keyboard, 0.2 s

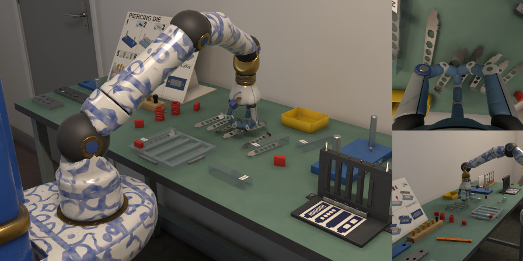R 114 636 1483, -4 100 8, -56 -9 82, 0, tips 0 -8 132, 7 4 135, -6 3 135. Base. Camera 663, -2 40 92, 100 4 0

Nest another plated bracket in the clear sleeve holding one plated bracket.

> r4
